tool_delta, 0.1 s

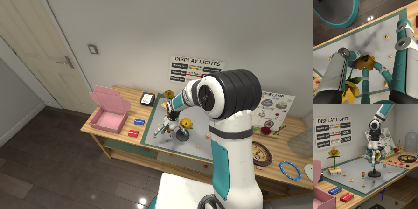R 93 773 448, -1 100 1, 0 -1 100, 42, tips 0 -28 147, 102 -33 138, 17 24 146, -18 23 147, -102 -33 138. Base. Camera 937, 0 75 66, 100 0 0

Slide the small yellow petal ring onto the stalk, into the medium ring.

R473503460500499501485t500504499i500500500m498498499r502497499l500500500 B500500500
